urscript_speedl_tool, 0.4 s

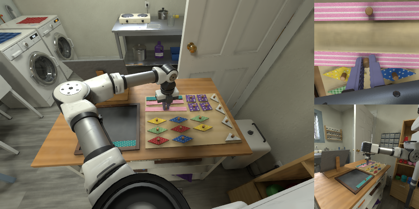R 50 548 480, 0 100 0, 96 0 28, 11. Base. Camera 1430, 0 74 68, 100 0 0

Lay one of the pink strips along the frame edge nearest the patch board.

speedl(in_tool([-0.003, -0.075, -0.018, 0.00, 0.01, 0.61]), a=5)
rq_move(255)
set_base([0.000, 0.000, 0.000])
